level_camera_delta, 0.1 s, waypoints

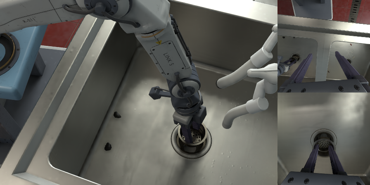R 92 941 402, 15 98 -9, 51 0 86, 33. L -3 684 737, 0 100 0, 17 0 99, 80. Camera 1531, -5 87 49, 100 5 0

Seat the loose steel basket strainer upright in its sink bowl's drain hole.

R500500500500500500502 L500500500
